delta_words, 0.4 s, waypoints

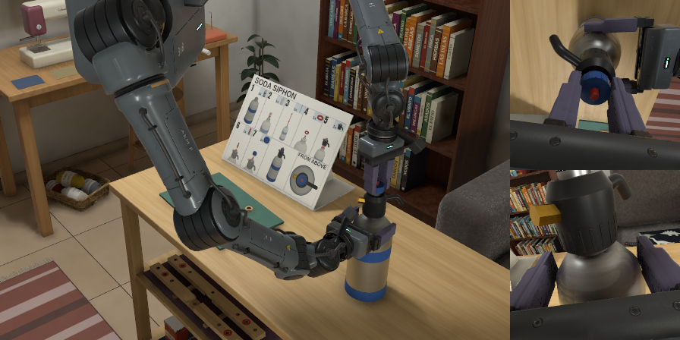R 274 864 1230, 67 7 74, 74 0 -67, 90. L 274 762 1229, 1 100 -1, -82 0 -57, 32. Base. Camera 1847, 0 51 86, 100 0 0

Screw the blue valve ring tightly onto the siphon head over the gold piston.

R down 1 tipaway 0 close 9 L left 1 down 2 away 2 tipaway 1 cw 52 close 6
